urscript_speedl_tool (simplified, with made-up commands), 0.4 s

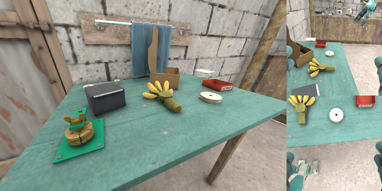R 340 -126 171, -12 91 41, 95 -1 31, 126, tips 0 -75 146, 12 74 147, -12 74 147. L -199 -143 206, 95 14 28, 28 -3 -96, 126, tips 0 75 145, 12 -74 147, -12 -74 147. Base. Head -15 26. Camera 202, 0 43 90, 100 0 0

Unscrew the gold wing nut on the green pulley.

right: speedl(in_tool([0.000, 0.000, 0.000, 0.00, 0.00, 0.00]), a=5)
right: rq_move(0)
right: set_thumb([0.000, 0.000, 0.000])
right: set_index([0.000, 0.000, 0.000])
right: set_middle([0.000, 0.000, 0.000])
left: speedl(in_tool([-0.060, 0.019, 0.018, 0.07, -0.42, 0.01]), a=5)
left: rq_move(39)
left: set_thumb([0.000, -0.032, 0.001])
left: set_index([0.000, 0.033, 0.001])
left: set_middle([0.000, 0.033, 0.001])
set_base([0.000, 0.000, 0.000])
set_head([0.00, 0.00])
